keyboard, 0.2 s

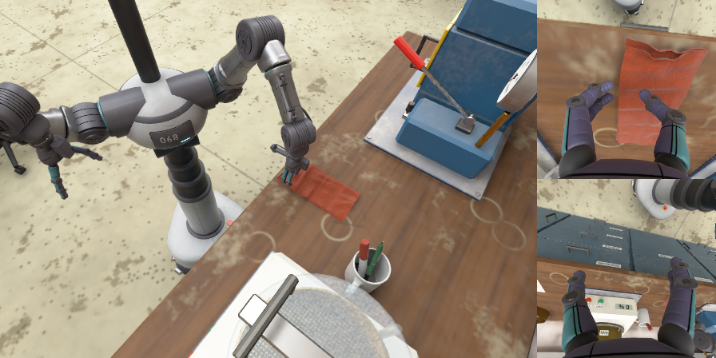R -374 513 342, 17 98 -6, 34 0 94, 83, tips 0 -50 96, 8 49 97, -8 49 97. L 72 688 455, 0 100 0, 60 0 80, 26, tips 0 19 96, 8 -18 97, -8 -19 97. Camera 738, 1 84 55, 100 -1 0

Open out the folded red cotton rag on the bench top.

L> d1 f27 k1 j1
